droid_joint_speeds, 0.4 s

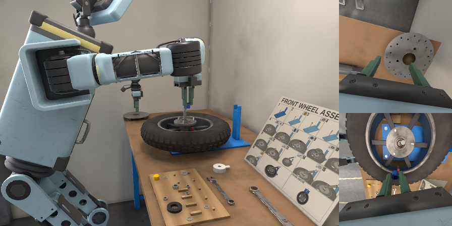R joints 121 15 -90 89 96 -92 149, 499 -21 233, 0 1 -100, 97 26 0, 19. L joints 100 94 -92 101 84 -73 7, 354 595 85, -1 6 -100, 1 100 6, 78. Torso joints 419. Base. Camera 158 -994 449, 25 94 -25, 97 -26 -2

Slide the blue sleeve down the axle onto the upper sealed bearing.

[0.13, -0.55, 0.04, -0.66, 0.11, -0.08, -0.23, 1.00, 0.01, 0.00, 0.01, 0.01, 0.00, -0.01, 0.01, 0.29, -0.002, 0.000, 0.000, 0.000]
